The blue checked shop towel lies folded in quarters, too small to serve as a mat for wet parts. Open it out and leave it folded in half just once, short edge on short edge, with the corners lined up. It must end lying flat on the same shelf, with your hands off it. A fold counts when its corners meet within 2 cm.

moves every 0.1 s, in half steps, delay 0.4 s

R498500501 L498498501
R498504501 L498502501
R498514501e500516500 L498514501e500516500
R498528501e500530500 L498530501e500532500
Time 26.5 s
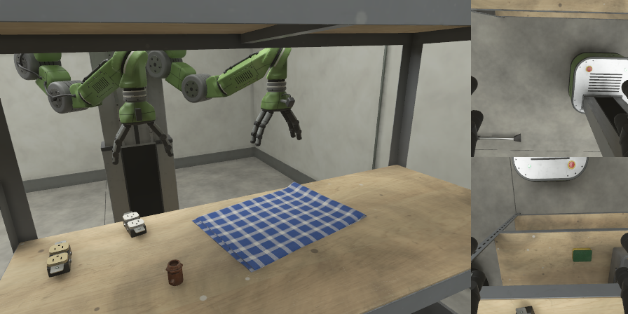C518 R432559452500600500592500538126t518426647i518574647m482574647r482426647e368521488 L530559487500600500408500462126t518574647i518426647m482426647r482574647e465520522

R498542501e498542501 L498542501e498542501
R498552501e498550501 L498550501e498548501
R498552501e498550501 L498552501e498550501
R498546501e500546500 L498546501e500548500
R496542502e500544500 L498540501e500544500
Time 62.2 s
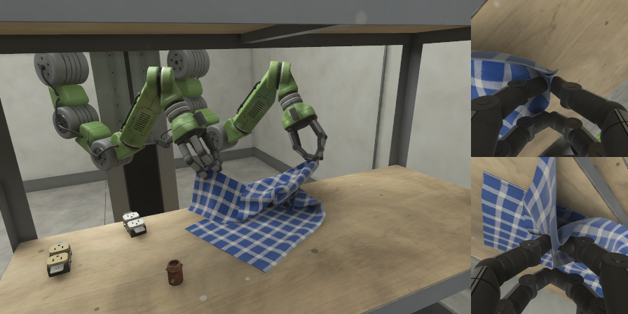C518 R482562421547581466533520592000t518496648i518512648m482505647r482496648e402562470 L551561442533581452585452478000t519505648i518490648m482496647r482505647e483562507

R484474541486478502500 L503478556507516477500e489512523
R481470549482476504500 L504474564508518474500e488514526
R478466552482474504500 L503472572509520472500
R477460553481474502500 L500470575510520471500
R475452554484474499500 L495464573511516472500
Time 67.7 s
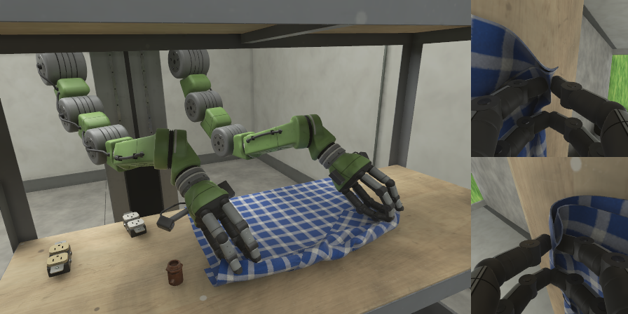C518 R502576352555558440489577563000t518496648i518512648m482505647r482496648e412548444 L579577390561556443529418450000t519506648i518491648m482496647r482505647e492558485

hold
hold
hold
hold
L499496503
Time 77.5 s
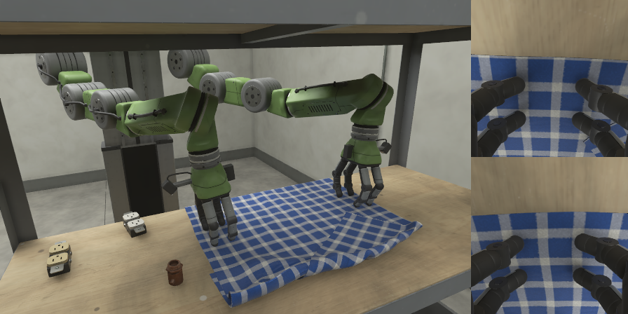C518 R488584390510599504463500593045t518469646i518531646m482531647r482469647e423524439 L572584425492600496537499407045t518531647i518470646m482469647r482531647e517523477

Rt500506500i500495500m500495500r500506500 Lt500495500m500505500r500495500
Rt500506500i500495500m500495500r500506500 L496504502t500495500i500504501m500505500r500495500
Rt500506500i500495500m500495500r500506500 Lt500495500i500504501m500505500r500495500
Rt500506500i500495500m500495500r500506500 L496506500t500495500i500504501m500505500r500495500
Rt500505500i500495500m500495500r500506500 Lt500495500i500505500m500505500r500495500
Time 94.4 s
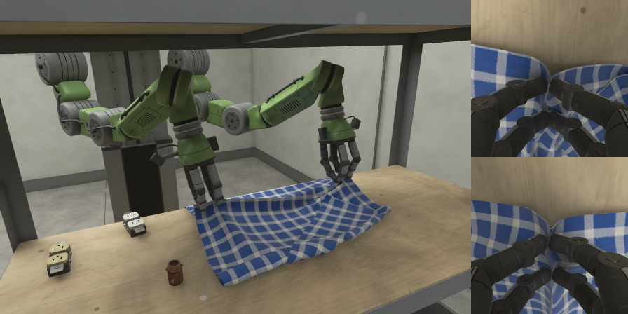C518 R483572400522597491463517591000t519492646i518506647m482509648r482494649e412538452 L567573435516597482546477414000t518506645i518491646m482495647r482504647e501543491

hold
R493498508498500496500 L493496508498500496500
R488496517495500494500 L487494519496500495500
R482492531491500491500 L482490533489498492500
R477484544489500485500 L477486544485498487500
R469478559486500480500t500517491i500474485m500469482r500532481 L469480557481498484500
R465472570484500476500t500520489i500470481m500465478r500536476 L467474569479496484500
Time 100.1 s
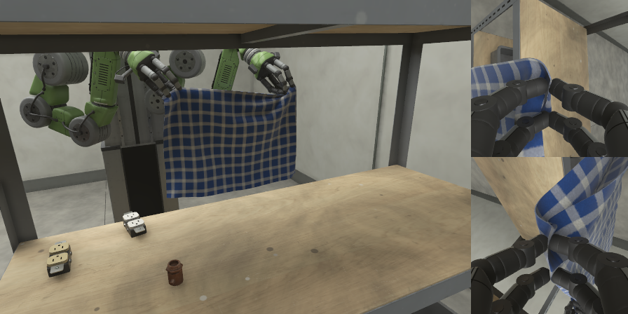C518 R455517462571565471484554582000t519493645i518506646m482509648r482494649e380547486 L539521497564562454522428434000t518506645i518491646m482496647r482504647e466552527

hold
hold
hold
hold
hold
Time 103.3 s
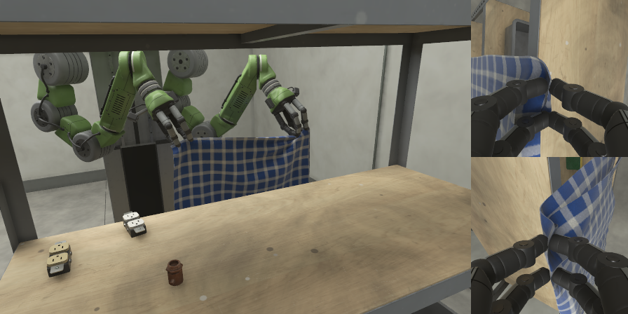C518 R464555442549581467474549583000t519493645i518506646m482509648r482494649e383560483 L550558476546578457536440429000t518506645i518491646m482495647r482504647e470564522

R533544420495502504500 L532536423502500504500
R533538420495502503500 L532530423
R531528421494502501500 L532524423
R530522419492502497500 L531518421498500496500
R532516418491502495500 L531510421496500491500
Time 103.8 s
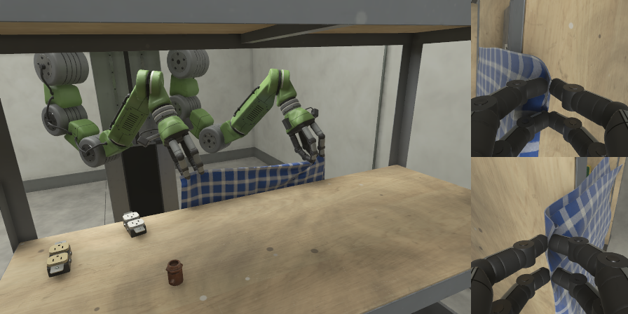C518 R473569422542583464472549582000t519493645i518506646m482509648r482494649e391562476 L559571456539583459539445426000t518506645i518491646m482495647r482504647e480565514

R532510418490500494500 L531506421493500490500
R529508417491500491500 L531504421492498488500
R529508417490500489500 L530502419492498488500
R529506417489500490500 L530502419492500488500
R529506417489502490500 L531502421492500488500
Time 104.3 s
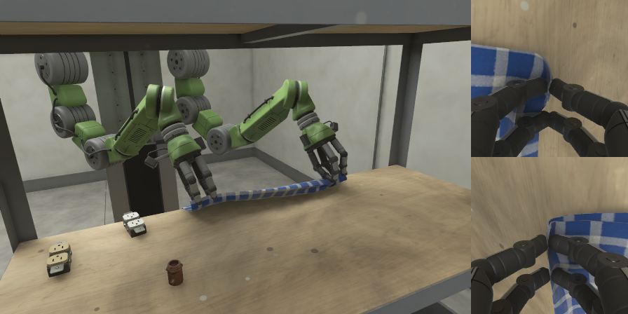C518 R482573401543580458474555579000t519493645i518506646m482509648r482494649e399561467 L568575435543580458537442428000t518506645i518491646m482495647r482504647e487563504

R530506419491502491500 L532504423489498487500
R530504419491500491500 L531504421489498487500
R530504419489500490500 L531502421492500488500
R529506417489500490500 L531500421492500488500
R528506420491500491500 L532502423492498488500
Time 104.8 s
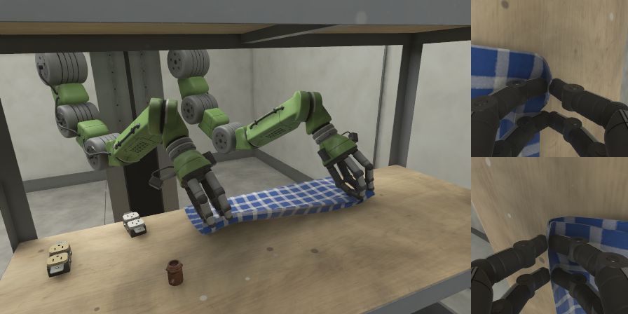C518 R492575379549573452479563574000t519493645i518506646m482509647r482494649e405557457 L577578413551573453532434432000t518506645i518491646m482496647r482504647e493559493

R526504424491502491500 L530502428492498488500
R522504434492502493500 L525500437493500490500
R517504448495500494500 L519502451494500492500
R511502464495500494500 L514500469
R503500479 L507498481496500495500
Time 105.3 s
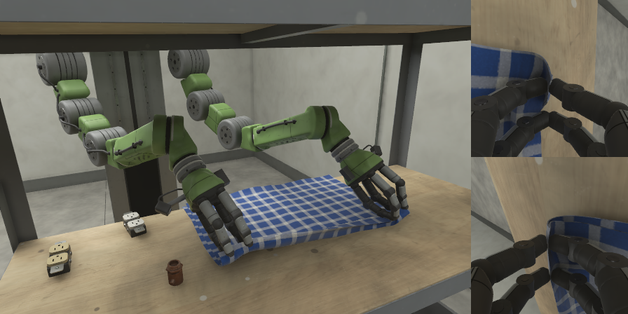C518 R500576360553566447483570569000t519493645i518506646m482508647r482494649e411549446 L585579393557566450526428436000t518506645i518491646m482496647r482504647e498551481

R497500490 L501496493
hold
Rt500526484i500462472m500458470r500544466
Rt500520489i500469480m500465478r500537475
Rt500514493i500477487m500473485r500529483
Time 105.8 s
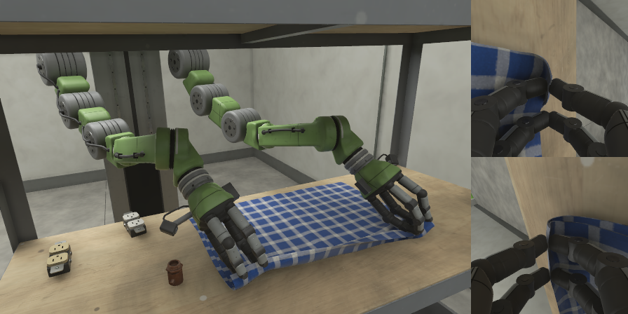C518 R504577351555562445486573567000t519493645i518506646m482508647r482494649e414544441 L589580384559562448523425438000t518506645i518491646m482496647r482504647e501545476

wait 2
Ri500477487m500473486r500529483e502516499 Lt501470479i500542468r500457463
Rt500508496i500485492m500482491r500519489e502516499 Lt501479487i500532479m500534475r500468476
Rt500496499i500501497m500499496r500501495 Lt500499497i500509495m500507493r500494493
Rt500487501i500513500m500511499r500487498 Lt500513501i500490500m500486499r500514499
Rt500486502i500515501m500514500r500485499 Lt500515501i500487501m500481500r500515500
Rt500490501r500486500 Lt500514502i500484502m500482502
Rt500497500i500505500m500506500r500494500 Lt500506501i500493501m500491501r500507501
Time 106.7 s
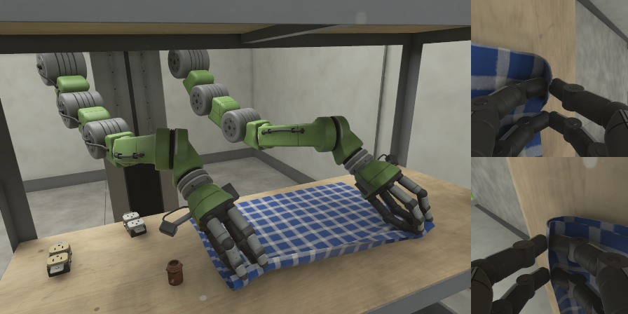C518 R503577351555562444486573567000t519492646i518507647m482508647r482493649e414544441 L589579384559561448523425438000t518506646i518491646m482496647r482505647e501545476

Rm500501500 L496498502t500501500
Lt500499500i500501500m500496501
hold
Lm500495501
hold
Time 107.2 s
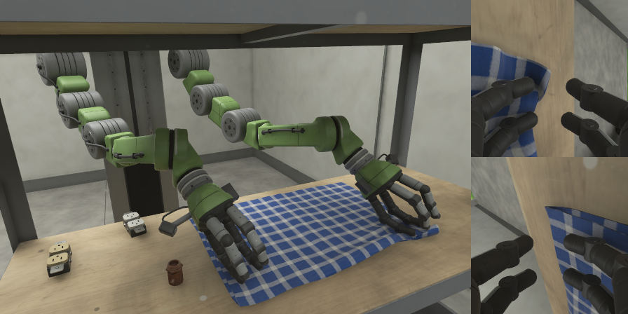C518 R503577351555562444486573567027t519478646i518521646m482521646r482478646e414544441 L589579384559561448523425438028t518522647i518478646m482481646r482521646e501545476

hold
Lm500494501
R497496504i500501500m500501500 L495498504m500493502
R495492507 L495492507501500502500r500501500
R493484512503500501500t500498500i500502500m500503500r500498500e501508502 L493484514502500504500t500502500i500498500m500491501r500503500e504494498
R490474520504500503500m500502500 L490476520502500504500m500492501e499500507
R488466530504500505500t500496500i500504500m500504500r500496500 L483468530503500505500t500504500i500495500m500492500r500505500e497510512
R481462540506502504500 L480458541502500508500m500499499
R474464552510506502500t500495500i500505500m500505500r500495500 L478460555501498511500t500505500i500495500m500499499r500505500
R469468561514508502500 L476466567502496513500m500501499
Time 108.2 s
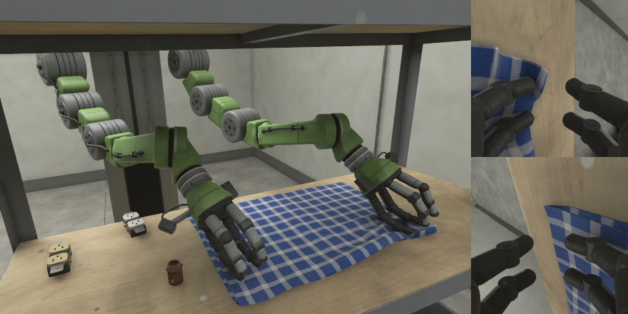C518 R503575352555563445485572568029t519477646i518523646m482523647r482477646e413546442 L589577386558563449525426437029t518523647i518478646m482474647r482523646e501546477

R464478573516510501500t500495500i500505500m500505500r500495500 L471476578501492517500t500504500i500496500m500498500r500504500
R457488581518514500500t500497500 L469486588501490520500i500497500
R454496589522516500500t500496500i500504500m500504500r500496500 L466492596501488521500t500504500i500496500m500496500r500504500
R451498592524518500500i500503500 L466496600501486521500m500497500
R450500595522520500500t500496500i500504500m500504500r500496500 L464496601500486522500t500504500i500496500m500496500r500504500
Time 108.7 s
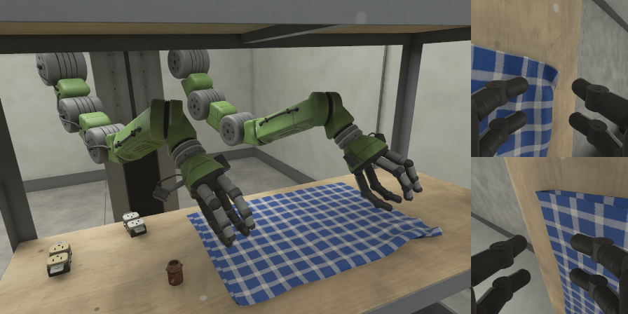C518 R497566365551569448487566574041t519471647i518528646m482528647r482472647e410551448 L583569400553569450532429437041t518529647i518472646m482471646r482529646e498551485

R449502593522522500500 L465498603500484522500
R449502593522522500500t500496500i500504500m500504500r500496500 L467498602501484521500t500504500i500495500m500496500r500504500
R449502593522520500500m500503500r500497500 L467498602503484521500
R450502590522520500500t500497500i500504500m500504500r500496500 L466498600503484521500t500504500i500496500m500496500r500504500
R452502589521522501500e482514533 L467500598502484519500i500497500
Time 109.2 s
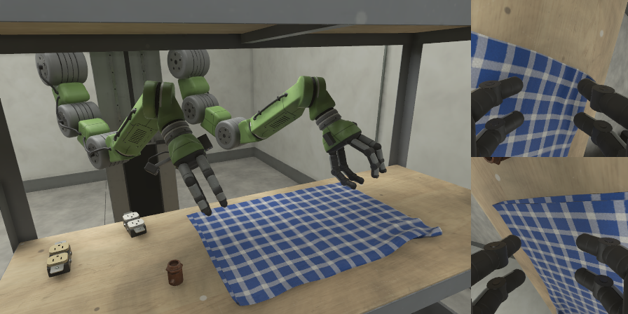C518 R484566389544577454501550586052t519466647i518534646m482534647r482466647e404558460 L574568426545578456552437443051t518534647i518467646m482466647r482534646e493557498

R457502581519520502500t500497500i500504500m500503500r500496500 L470500590501486517500t500503500i500497500m500497500r500504500
R464504568515516504500 L476500576503488516500
R470502550512512503500m500502500 L482498555502490513500i500498500m500498500
R480502532508508503500 L487498537502492508500
R489502519505504502500 L492498521
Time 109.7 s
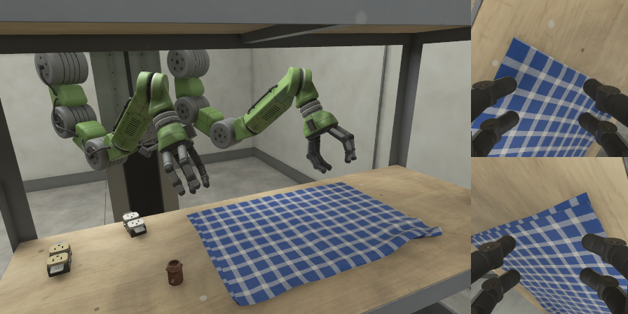C518 R471566414536585462519534592061t519461646i518538646m482538647r482462647e397562470 L565568452537585463570448451062t518539647i518461646m482462647r482538646e487559510

R494502510503502501500 L495500509
L497500504501500502500
R498498501
L498496501
hold
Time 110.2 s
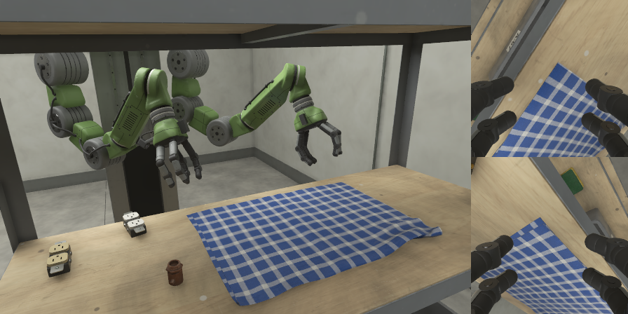C518 R466567424532588466526527593065t519460646i518540646m482540647r482460647e394562473 L562568464532588466577454455065t518540647i518459646m482460646r482540646e485558513

R495496503t500498500i500502500m500502500r500498500 L495496503t500502500i500499500m500498500r500502500
R493494508 L491496509500498500500
R491492518503502501500t500496500i500504500m500504500r500496500 L486492518501498502500t500504500i500496500m500496500r500504500
R486490527 L483486526502498504500
R482484537504502503500t500495500i500505500m500505500r500495500 L480482536502496504500t500505500i500495500m500495500r500505500
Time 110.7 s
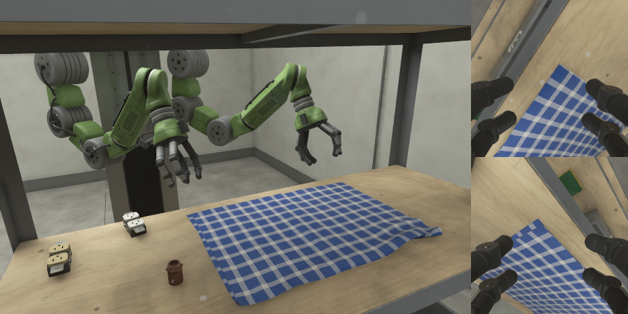C518 R466567424532588466526527593065t519459646i518541646m482540647r482459647e394562473 L562568464532589466577455455065t518540647i518459646m482459646r482540646e485557513

R478480546505504502500t500495500i500505500m500505500r500495500 L475478545502496504500t500505500i500495500m500495500r500505500
R477478553505504502500i500505500m500505500r500495500 L473476551503496505500i500495500m500495500r500505500
R476476556506504504500t500494500i500506500m500507500r500494500 L472474553503496507500t500506500i500493500m500494500r500506500
R475476554508504503500t500496500i500504500m500504500r500496500 L470476554505496506500t500504500i500495500
R474478552508506503500t500493500i500508500m500507500r500493500 L471476551504496505500t500507500i500492500m500492500r500508500
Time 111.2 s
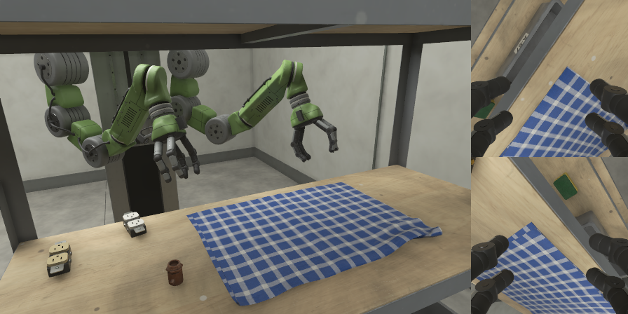C518 R463564430530590467527525593076t519454647i518546646m482546647r482454647e392560477 L558566470531590468579457456076t518546647i518455646m482454647r482546646e482556516

R477480549t500497500i500503500m500503500r500497500 L475478545503496505500t500503500i500497500m500497500r500503500
R481484540504504503500t500494500i500507500m500507500r500493500 L479482539503496505500t500506500i500494500m500494500r500507500
R485488529t500498500i500502500m500502500r500497500 L483486530t500502500i500498500m500498500r500502500
R490492520503502501500t500495500i500505500m500505500r500495500 L487490519t500505500i500495500m500495500r500505500
R494494512503500501500e485478505 L492494511501500502500e495498503
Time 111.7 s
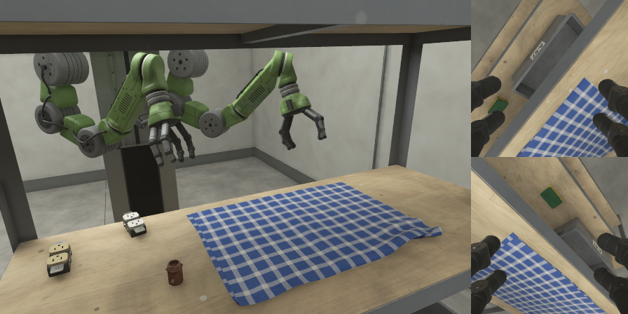C518 R456558446527592471531520593094t519445647i518555647m482555647r482445647e385552482 L551559485527592471583463459094t518555647i518445647m482445647r482555647e476550521

hold
R498500501
hold
hold
R496498502
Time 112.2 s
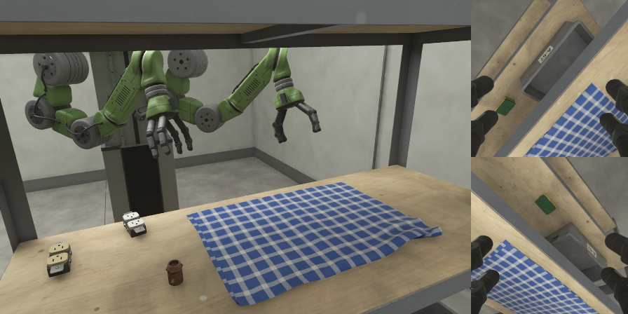C518 R454556451525593473532519593105t519439647i518560647m482560647r482440647e381547485 L548557490526593473584465459105t518561647i518440647m482440647r482560647e474547523

hold
hold
hold
hold
hold
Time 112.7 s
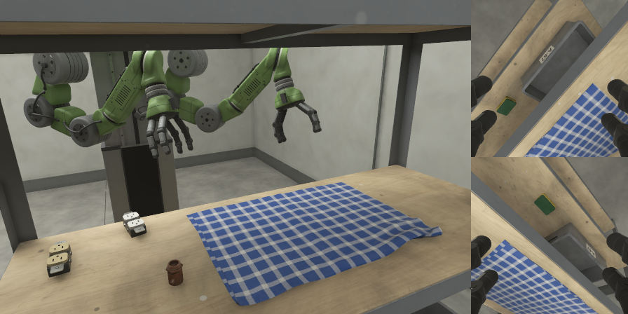C518 R454556451525593473532519593106t519439647i518561647m482561647r482440647e381547485 L548557490525593473584465459106t518561647i518439647m482440647r482561647e474547522

hold
hold
hold
hold
hold
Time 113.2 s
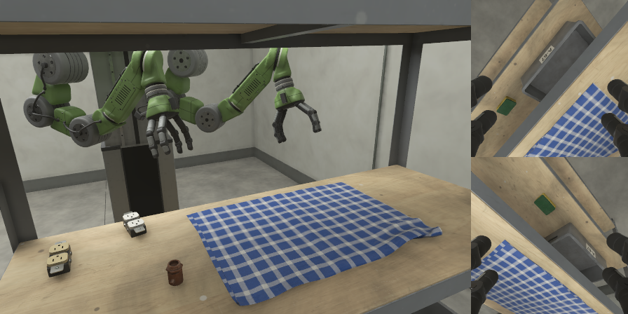C518 R454556451525593473532519593106t519439647i518561647m482561647r482440647e381547485 L548557490525593473584465459106t518561647i518439647m482440647r482561647e474547522

done
